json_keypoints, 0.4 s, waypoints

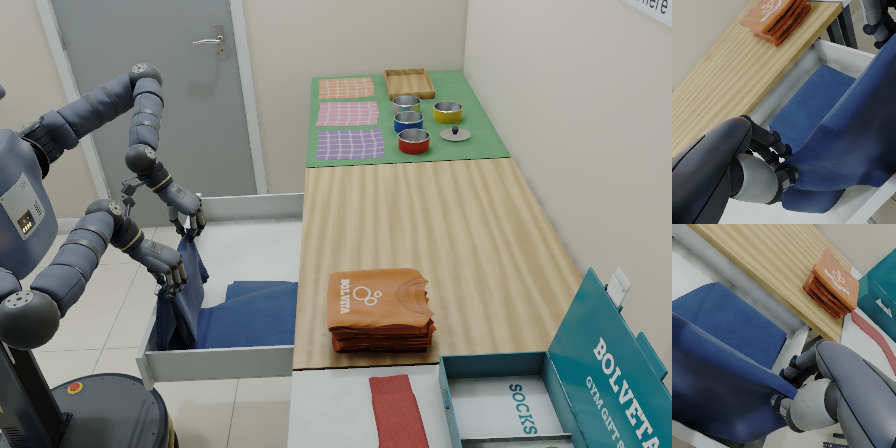R 440 -106 228, -9 0 -100, 100 0 -9, 4, tips 17 40 123, 21 60 125, 4 59 124, -13 55 123, -28 55 109. L 442 98 228, -9 2 -100, -97 24 9, 1, tips 20 -43 123, 24 -61 127, 3 -58 126, -13 -52 122, -27 -53 109. Base. Camera 847 -1135 1052, -1 83 -55, 100 -2 -5
{"right": {"points": [450.8, -106.1, 348.0, 428.6, -105.9, 229.4, 452.2, -105.9, 227.4], "thumb": [16.6, 40.4, 122.6], "index": [20.8, 59.9, 125.4], "middle": [3.7, 58.5, 124.4], "ring": [-13.2, 55.0, 122.6], "little": [-27.8, 54.9, 109.3]}, "left": {"points": [452.5, 95.3, 348.0, 431.7, 100.4, 229.4, 452.3, 95.2, 227.5], "thumb": [20.3, -43.0, 122.8], "index": [24.0, -60.7, 126.5], "middle": [2.9, -58.0, 125.6], "ring": [-12.7, -51.6, 121.5], "little": [-27.2, -53.5, 109.3]}, "base": [0.0, 0.0, 0.000]}

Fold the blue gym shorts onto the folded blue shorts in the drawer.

{"right": {"points": [450.8, -106.2, 348.5, 430.4, -105.9, 229.9, 450.4, -105.9, 228.1], "thumb": [18.7, 67.7, 108.5], "index": [20.0, 41.3, 117.8], "middle": [4.3, 49.8, 120.6], "ring": [-12.7, 53.7, 121.6], "little": [-27.7, 54.9, 109.4]}, "left": {"points": [452.5, 95.3, 348.5, 432.3, 100.2, 229.9, 451.6, 95.3, 228.1], "thumb": [19.3, -70.3, 108.4], "index": [19.8, -38.9, 117.4], "middle": [4.4, -47.6, 120.6], "ring": [-12.7, -51.9, 121.1], "little": [-27.1, -53.4, 109.3]}, "base": [-0.1, 0.0, 0.000]}
